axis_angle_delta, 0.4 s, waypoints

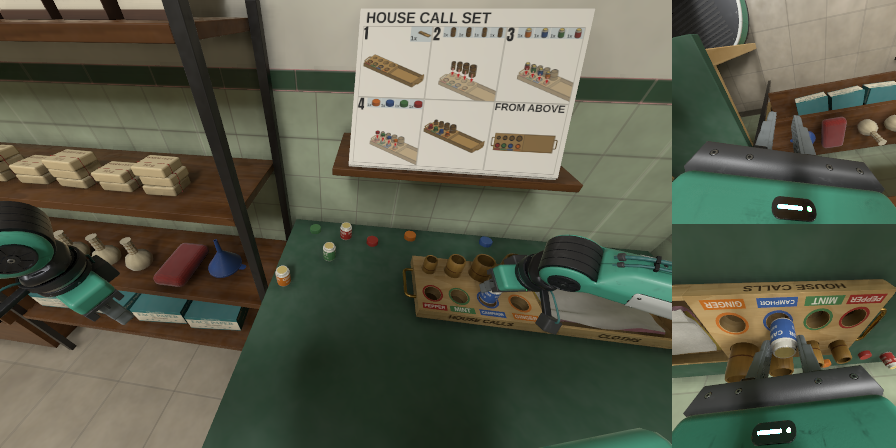R 449 -435 910, 43 -4 -90, 11 99 1, 37. L 438 339 1000, 13 -1 -99, 59 81 7, 24. Base. Head -8 40. Camera 136 -12 1416, 76 -11 -64, -14 -99 0

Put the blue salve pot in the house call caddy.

right position: -0.1 -0.6 -0.4; rotation: 0.05 0.98 -0.20 0.2; gripper: 3.5
left position: 0.1 0.1 0.0
base: 0.0 0.0 0.0
